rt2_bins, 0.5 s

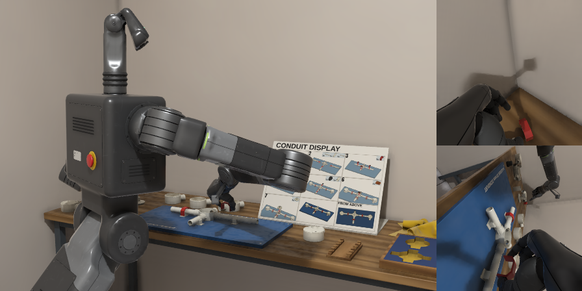R 423 75 83, 60 21 -77, -28 96 4, 20, tips 15 23 124, 15 71 125, 6 45 62, -10 43 56, -22 42 51. L 389 768 65, 45 -2 -89, -5 -100 0, 33, tips 15 -14 124, 15 -80 125, 6 -44 74, -10 -40 66, -22 -39 60. Base. Camera -590 -1275 540, 58 80 -15, 81 -59 -1

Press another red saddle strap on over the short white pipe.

0 84 189 117 126 128 154 242 128 128 128 128 128 128 128 128 128 128 128 128 128 128 128 128 128 128 128 128 128 167 128 128 128 128 128 128 128 128 128 128 128 128 128 128 128 128 128 128
